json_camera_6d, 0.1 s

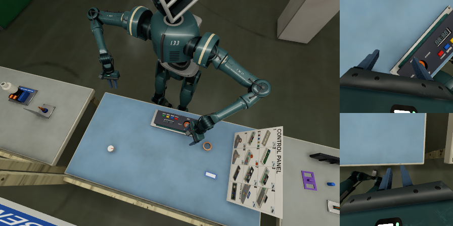R -397 -189 1122, -1 68 73, -100 -8 5, 24. L 119 146 984, -34 46 82, -24 -89 40, 90. Base. Camera 1873, -2 -39 -92
{"right": {"position": [-0.397, -0.189, 1.122], "rotation": [-0.091, 0.728, -0.679, -0.996, -0.075, 0.052], "gripper": 0.024}, "left": {"position": [0.119, 0.146, 0.984], "rotation": [-0.909, 0.059, -0.413, -0.237, -0.887, 0.396], "gripper": 0.090}, "base": [0.000, 0.000, 0.000]}

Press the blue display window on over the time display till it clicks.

{"right": {"position": [-0.397, -0.189, 1.122], "rotation": [-0.091, 0.728, -0.679, -0.996, -0.075, 0.052], "gripper": 0.024}, "left": {"position": [0.139, 0.174, 0.972], "rotation": [-0.861, 0.192, -0.472, -0.394, -0.837, 0.378], "gripper": 0.090}, "base": [0.000, 0.000, 0.000]}
